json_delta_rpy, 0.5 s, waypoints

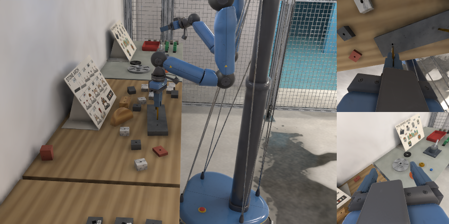R 507 -392 367, 86 -34 -37, -37 -93 0, 94. L 328 291 141, 0 1 -100, -14 -99 -1, 7. Base. Camera -150 1674 796, 26 -86 -43, -95 -31 3

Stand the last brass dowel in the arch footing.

{"right": {"position": {"x": 0.4, "y": -0.1, "z": -0.2}}, "left": {"position": {"x": -1.7, "y": 2.0, "z": -1.9}, "rotation": {"roll": 0.1, "pitch": 0.1, "yaw": -0.2}, "grip": 0.00}, "base": {"forward": -0.2, "left": 0.2, "turn_left": 0.0}}
